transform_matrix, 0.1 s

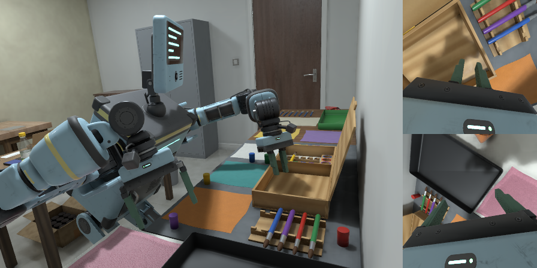R 435 -390 201, 33 0 -94, -72 -65 -25, 110. L 583 58 125, 23 -16 -96, -69 -72 -4, 26. Base. Camera 759 -816 495, -45 86 -25, 89 44 -9
right matrix: 0.615 -0.716 0.331 0.435 -0.758 -0.652 0.000 -0.390 0.216 -0.251 -0.944 0.201; gripper: 0.110
left matrix: 0.690 -0.688 0.225 0.583 -0.669 -0.725 -0.165 0.058 0.277 -0.037 -0.960 0.125; gripper: 0.026
base: 0.000 0.000 0.000

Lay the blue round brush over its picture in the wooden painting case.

right matrix: 0.615 -0.715 0.331 0.435 -0.758 -0.652 0.000 -0.390 0.216 -0.251 -0.943 0.201
left matrix: 0.574 -0.793 0.205 0.586 -0.770 -0.608 -0.195 0.037 0.279 -0.045 -0.959 0.123
